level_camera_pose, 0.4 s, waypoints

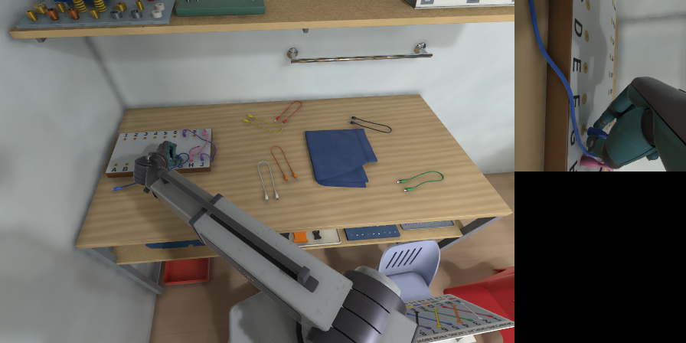R -302 722 604, 52 72 47, -64 -4 77, 0, tips 15 39 122, 16 61 122, 7 33 75, -8 30 67, -17 30 60. Base. Head -5 53. Camera 1606, 0 80 60, 100 0 0
R425681401552572547436496577000t500500500i500500500m500500500r500500500l500500500 B500500500 E500500

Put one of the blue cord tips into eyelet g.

R425682401552572547436496577000t503520491i504480493m500500496r499499496l501500498
